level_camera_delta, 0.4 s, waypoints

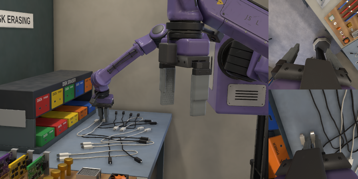R -134 411 1679, 6 96 27, 98 0 -22, 16. L 93 131 671, 0 100 0, -44 0 90, 94. Base. Camera 1292, 0 16 99, 100 -2 0

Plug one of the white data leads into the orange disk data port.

R499410498500491500485 L500500500
